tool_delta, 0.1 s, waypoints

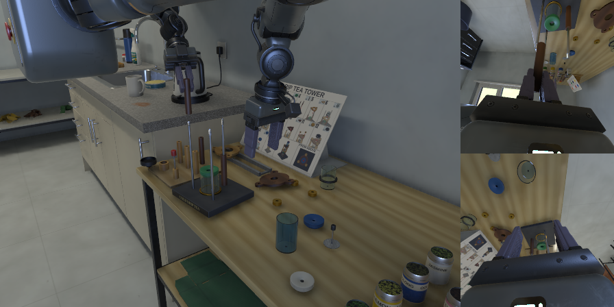R 67 307 785, -11 98 14, -79 0 -62, 64. L -134 214 1047, 21 74 -63, 95 0 32, 17. Base. Camera 1312, -1 38 93, 100 2 0

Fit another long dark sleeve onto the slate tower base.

R500501500 L473494507511500513493 B501500500
